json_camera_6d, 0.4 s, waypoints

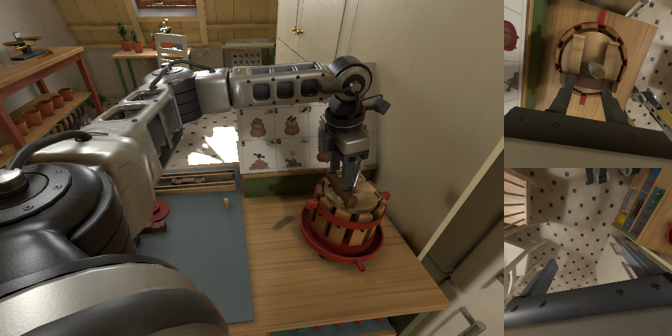R 433 151 -18, 0 80 60, -62 -47 63, 110. L 194 12 528, 17 77 61, 14 60 -79, 48. Base. Head 52 37. Camera 539, 0 -80 -60
{"right": {"position": [0.433, 0.151, -0.018], "rotation": [-0.784, 0.371, -0.498, -0.621, -0.468, 0.628], "gripper": 0.110}, "left": {"position": [0.194, 0.012, 0.528], "rotation": [0.975, -0.223, 0.010, 0.144, 0.596, -0.790], "gripper": 0.048}, "base": [0.000, 0.000, 0.000], "head": [0.900, 0.640]}

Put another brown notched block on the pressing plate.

{"right": {"position": [0.433, 0.151, -0.018], "rotation": [-0.784, 0.372, -0.498, -0.621, -0.468, 0.628], "gripper": 0.110}, "left": {"position": [0.125, -0.014, 0.550], "rotation": [0.920, -0.332, 0.206, 0.368, 0.558, -0.744], "gripper": 0.051}, "base": [0.000, 0.000, 0.000], "head": [0.900, 0.640]}
